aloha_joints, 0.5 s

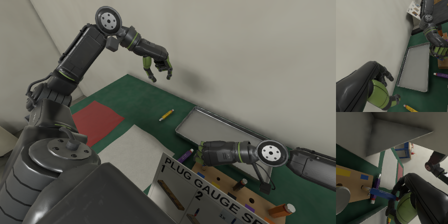R joints 87 26 -109 108 125 -24 -108, 363 96 99, 36 56 -74, -82 58 4, 4, tips 17 33 106, 18 59 108, 7 45 63, -10 43 56, -22 42 51. L joints 39 71 -5 108 104 -84 -21, 422 333 303, 11 -13 -98, -63 75 -18, 22, tips 15 -21 124, 15 -73 125, 6 -44 74, -10 -40 66, -22 -39 60. Torso joints 463. Base. Camera 87 51 582, 55 41 -73, 60 -80 0
[0.673, 1.247, -0.091, 1.880, 1.819, -1.458, -0.370, 0.23, 0.015, -0.021, 0.124, 0.015, -0.073, 0.125, 0.006, -0.044, 0.074, -0.010, -0.040, 0.066, -0.022, -0.039, 0.060, 1.513, 0.451, -1.905, 1.877, 2.185, -0.423, -1.892, 0.04, 0.017, 0.033, 0.106, 0.018, 0.059, 0.108, 0.007, 0.045, 0.063, -0.010, 0.043, 0.056, -0.022, 0.042, 0.051, 0.463, 0.000, 0.000, 0.000]

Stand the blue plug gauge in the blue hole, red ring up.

[0.673, 1.247, -0.091, 1.879, 1.819, -1.458, -0.371, 0.23, 0.014, -0.021, 0.124, 0.015, -0.073, 0.125, 0.006, -0.044, 0.075, -0.010, -0.041, 0.066, -0.021, -0.039, 0.060, 1.291, 0.634, -1.779, 2.004, 2.107, -0.323, -2.157, 0.00, 0.018, 0.040, 0.103, 0.019, 0.052, 0.104, 0.007, 0.045, 0.063, -0.010, 0.043, 0.056, -0.021, 0.042, 0.052, 0.463, 0.000, 0.000, 0.000]
